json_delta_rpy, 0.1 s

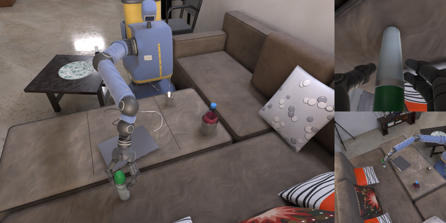R 1178 -481 137, 50 -28 -82, 50 87 0, 55, tips 0 -40 177, 15 39 178, -15 38 178. Camera 1680 -455 1018, -68 26 -68, 35 94 1

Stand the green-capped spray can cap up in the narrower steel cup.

{"arm": {"position": {"x": 0.0, "y": -0.1, "z": 0.0}, "grip": 0.30, "thumb": {"thumb_x": 0.0, "thumb_y": 1.5, "thumb_z": 0.0}, "index": {"index_x": 0.0, "index_y": -1.4, "index_z": 0.0}, "middle": {"middle_x": 0.0, "middle_y": -2.4, "middle_z": 0.0}}}
